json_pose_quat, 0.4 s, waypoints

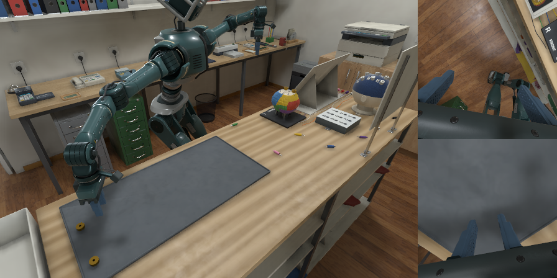R 73 -813 56, -1 -1 -100, 46 -89 0, 36. L 368 331 284, 0 0 -100, 19 -98 0, 110. Base. Camera 563 -1180 642, -27 79 -56, 95 31 -2
{"right": {"position": [0.073, -0.813, 0.056], "rotation": [0.001, 0.972, 0.235, -0.006], "gripper": 0.036}, "left": {"position": [0.368, 0.331, 0.284], "rotation": [0.000, 0.995, 0.095, 0.001], "gripper": 0.110}, "base": [0.000, 0.000, 0.000]}

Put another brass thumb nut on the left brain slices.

{"right": {"position": [0.073, -0.814, 0.056], "rotation": [0.001, 0.972, 0.235, -0.005]}, "base": [-0.037, -0.051, -0.002]}
